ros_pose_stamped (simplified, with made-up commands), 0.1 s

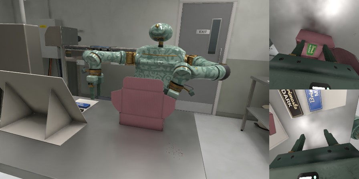R 532 -296 99, 0 0 -100, -100 -1 0, 65. L 562 101 79, 1 -30 -95, 100 2 0, 62. Base. Camera 1331 143 400, -93 -24 -28, -27 96 4
right_pose: {position: {x: 0.5320, y: -0.2963, z: 0.0994}, orientation: {x: -0.709, y: 0.705, z: 0.001, w: 0.001}}
right_gripper: {position: 0.0652}
left_pose: {position: {x: 0.5622, y: 0.1008, z: 0.0787}, orientation: {x: 0.692, y: 0.706, z: -0.105, w: 0.109}}
left_gripper: {position: 0.0621}
base: {forward: 0.0000, left: 0.0000, turn_left: 0.000}

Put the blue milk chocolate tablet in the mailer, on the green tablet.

right_pose: {position: {x: 0.5234, y: -0.3551, z: 0.0959}, orientation: {x: -0.709, y: 0.705, z: 0.001, w: -0.003}}
left_pose: {position: {x: 0.5627, y: 0.1006, z: 0.0678}, orientation: {x: 0.692, y: 0.707, z: -0.102, w: 0.107}}
